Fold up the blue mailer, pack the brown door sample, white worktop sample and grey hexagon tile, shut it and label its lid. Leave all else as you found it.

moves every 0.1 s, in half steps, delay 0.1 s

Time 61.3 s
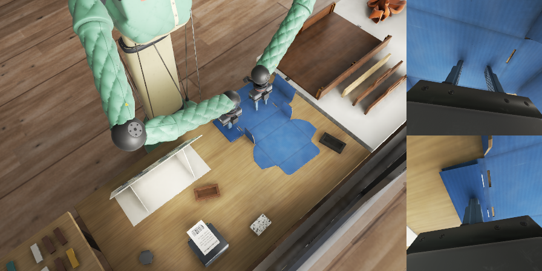C560 R512833451499600500581501558000e420724383 L553833481508599489581500558049e608717578

R448434465e452448466
R434452456e435456467
R436482457e436474476
R448504465
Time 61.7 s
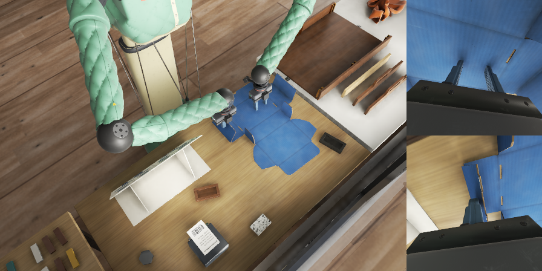C560 R502821445499600500581500558000e410715377 L553833481508599489581500558049e608717578

R471510480
hold
R497498501
R497498501
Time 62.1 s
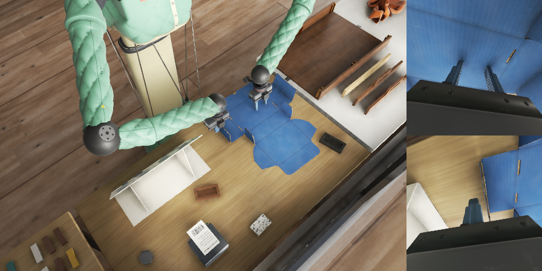C560 R496822440499600500581500558000e403714375 L553833481508599489581500558049e608717579

hold
L497506501
L497498501
L503484505500500500485
L525460520504500501500e511464518
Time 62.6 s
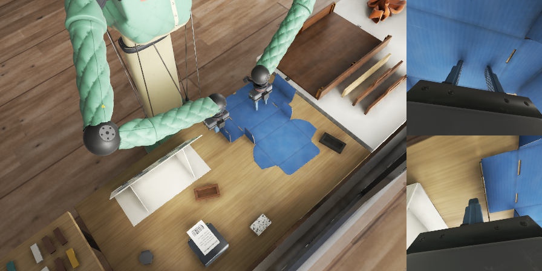C560 R496822440499600500581501558000e402714375 L553833481508599489581500558050e609717578

L549436538507500504468
L560426548508500507500
L562428551510500507490
L566432550511500505500
